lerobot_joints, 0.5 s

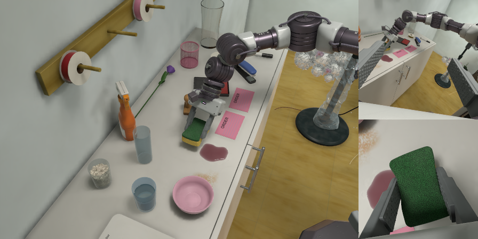R joints 61 72 -69 66 -53 16 -126, 562 -529 51, 49 29 -82, 51 -86 0, 53. L joints 81 39 -58 89 -49 53 -109, 509 15 408, -27 -95 -13, -96 26 6, 104. Torso joints 702. Camera 895 84 846, -28 -63 -72, -91 41 0
{"right_j1.pos": 61.2, "right_j2.pos": 71.6, "right_j3.pos": -68.7, "right_j4.pos": 65.6, "right_j5.pos": -53.0, "right_j6.pos": 16.2, "right_j7.pos": -126.3, "right_grip.pos": 51, "left_j1.pos": 81.2, "left_j2.pos": 39.1, "left_j3.pos": -58.3, "left_j4.pos": 88.8, "left_j5.pos": -48.6, "left_j6.pos": 53.4, "left_j7.pos": -109.2, "left_grip.pos": 100, "t1.pos": 702.5}

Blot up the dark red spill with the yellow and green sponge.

{"right_j1.pos": 52.3, "right_j2.pos": 73.6, "right_j3.pos": -67.3, "right_j4.pos": 79.6, "right_j5.pos": -43.9, "right_j6.pos": 9.5, "right_j7.pos": -117.9, "right_grip.pos": 50, "left_j1.pos": 81.2, "left_j2.pos": 39.0, "left_j3.pos": -58.3, "left_j4.pos": 88.8, "left_j5.pos": -48.6, "left_j6.pos": 53.3, "left_j7.pos": -109.2, "left_grip.pos": 100, "t1.pos": 702.5}
